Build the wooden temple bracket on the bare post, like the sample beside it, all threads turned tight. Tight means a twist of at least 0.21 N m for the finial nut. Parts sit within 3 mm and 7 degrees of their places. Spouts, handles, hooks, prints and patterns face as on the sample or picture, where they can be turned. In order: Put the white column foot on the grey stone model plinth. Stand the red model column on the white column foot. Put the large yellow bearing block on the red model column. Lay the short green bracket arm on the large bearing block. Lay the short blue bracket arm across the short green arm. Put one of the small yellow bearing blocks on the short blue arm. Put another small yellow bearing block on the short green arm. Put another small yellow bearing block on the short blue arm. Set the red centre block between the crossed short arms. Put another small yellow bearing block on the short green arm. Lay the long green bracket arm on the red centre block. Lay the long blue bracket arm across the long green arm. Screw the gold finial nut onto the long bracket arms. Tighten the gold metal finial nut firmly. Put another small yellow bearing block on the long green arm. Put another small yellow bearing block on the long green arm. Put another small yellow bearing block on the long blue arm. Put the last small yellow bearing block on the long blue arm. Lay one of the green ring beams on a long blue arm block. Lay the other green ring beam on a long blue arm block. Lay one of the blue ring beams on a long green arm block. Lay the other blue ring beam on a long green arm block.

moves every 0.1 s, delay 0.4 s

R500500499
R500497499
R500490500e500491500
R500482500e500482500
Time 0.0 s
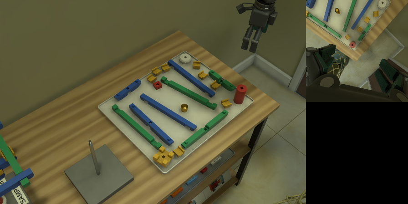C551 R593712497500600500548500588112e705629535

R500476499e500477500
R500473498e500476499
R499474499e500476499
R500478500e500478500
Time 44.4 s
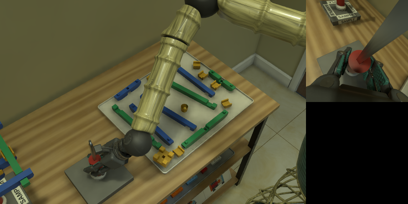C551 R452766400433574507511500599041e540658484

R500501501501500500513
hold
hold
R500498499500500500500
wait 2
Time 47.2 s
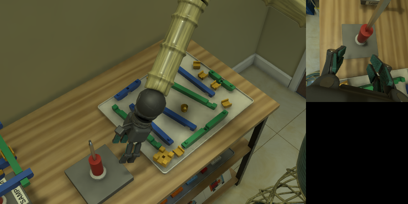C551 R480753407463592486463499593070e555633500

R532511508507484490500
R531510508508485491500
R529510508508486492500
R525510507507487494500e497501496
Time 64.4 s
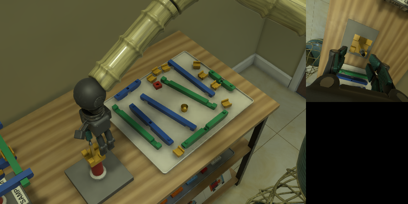C551 R462738406500600500429500571064e544633479

R543511535500485499500e528498539
R543510534500484499500e529499538
R543510534500485499500e530500536
R543510534500485499500e532501536
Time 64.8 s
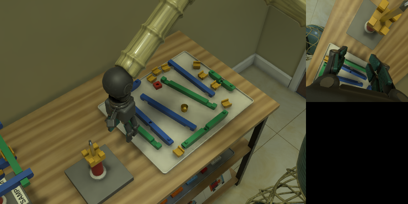C551 R477741419499600499417500556064e554630496

R543510534501485500500e533503535
R542511534501485500500e534503533
R542511534500485499500e536504532
R543511534500485499500e538505531
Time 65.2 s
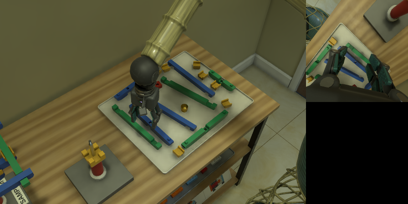C551 R496745434500600499407500536064e567629513

R543510534500485499500e540505530
R543510534501485499471e542507530
R542510534501485500500e544508528
R542510533500485500500e547509527
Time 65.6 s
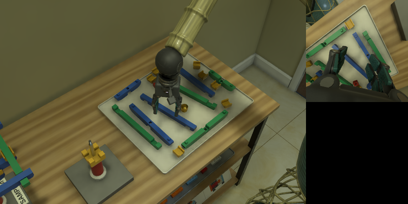C551 R517750451500600499401500511064e582631528

R542510533500485499500e549509525
R543510533501485499500e551510523
R543510534501485499500e555512522
R542510534500485500500e559514520
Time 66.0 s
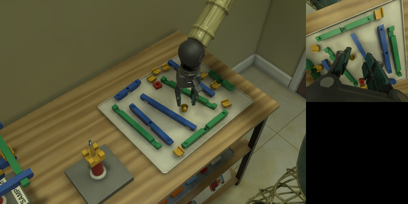C551 R535755466499600499401499487035e601633542

R543510534500485500500e561517516
R543510533501485499500e563520514
R540509531501486499500e564524511
R536509529501488499500e563525508
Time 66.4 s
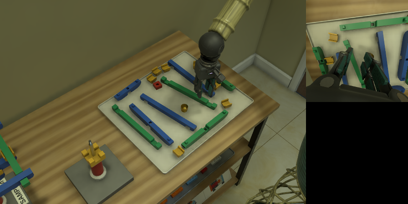C551 R552759479500600499405500468035e625638553

R531508526501489500500
R527507522501490500500
R522507517501492499500
R516508513501495499500
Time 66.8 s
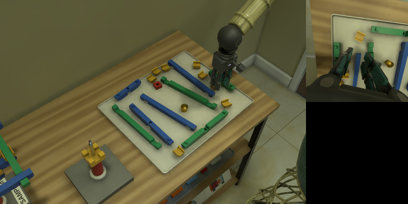C551 R572763495500600499416499445035e654648559

R509513509501497499500
R505517504
R501515501
R500510500500500500500
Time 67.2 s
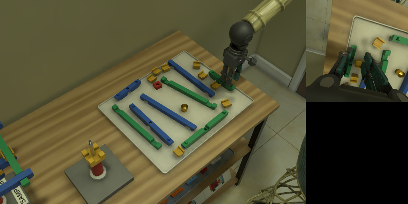C551 R583767504500600499424499434035e677660560

R500506500
R500503500
hold
hold
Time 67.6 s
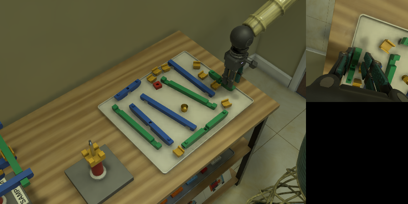C551 R585773505501600499426500433035e678662560

hold
hold
hold
R500505499501500500496
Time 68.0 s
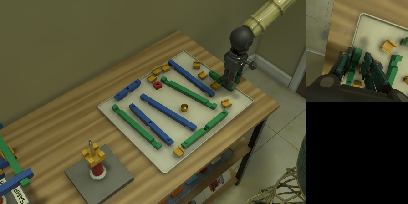C551 R585775506500600499426500433035e677662560

R501510498
R500511499
R500508500
hold
hold
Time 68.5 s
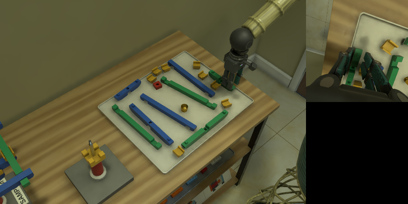C551 R585776505500600500426500433031e676661560

R500499499500500500480
hold
hold
hold
